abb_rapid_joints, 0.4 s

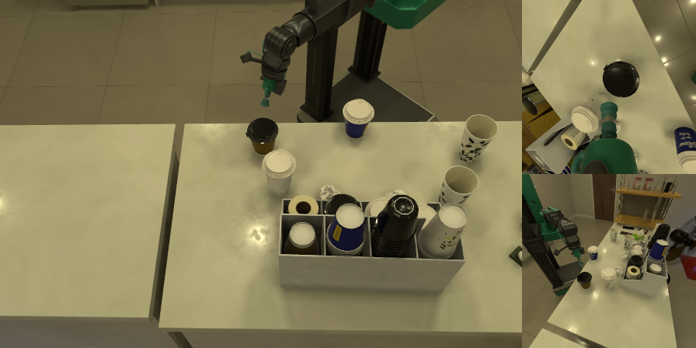R joints 84 101 113 135 0 -79 -108, 132 -783 208, 4 -38 -93, -40 84 -36, 40. Torso joints 649. Camera 826 -1383 1337, -40 33 -85, 69 72 -5
MoveAbsJ [84.0,100.9,112.6,134.9,-0.1,-78.7,-108.0], vmax, fine, tool0;
g_MoveTo 40.0;
Set_torso [648.8];

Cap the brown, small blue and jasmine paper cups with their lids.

MoveAbsJ [84.1,105.5,75.0,96.9,0.1,-64.7,-108.1], vmax, fine, tool0;
